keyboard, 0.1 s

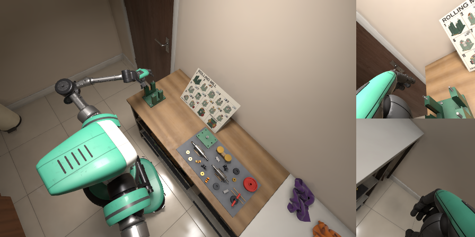R 368 1119 -306, -2 100 -4, 64 -2 -77, 24, tips 15 27 124, 21 67 125, 4 66 125, -12 67 122, -28 70 109. L -147 930 770, 11 98 18, -54 21 -81, 96, tips 15 12 123, 21 -106 124, 4 -106 125, -13 -107 122, -28 -104 102. Base. Camera 1187, 7 88 46, 100 -7 0

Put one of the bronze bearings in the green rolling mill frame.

R> x1 B -1 23 0.9
